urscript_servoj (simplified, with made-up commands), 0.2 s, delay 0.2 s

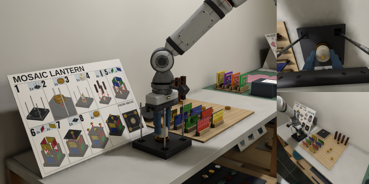R joints -29 45 90 0 45 38, 584 293 64, 0 0 -100, 15 99 0, 36. Torso joints 543. Camera 119 1107 423, 55 -80 -24, -83 -56 -2
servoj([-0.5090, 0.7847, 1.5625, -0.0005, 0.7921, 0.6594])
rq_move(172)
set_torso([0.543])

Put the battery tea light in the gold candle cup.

servoj([-0.5119, 0.7999, 1.5696, -0.0099, 0.7639, 0.6690])
rq_move(198)
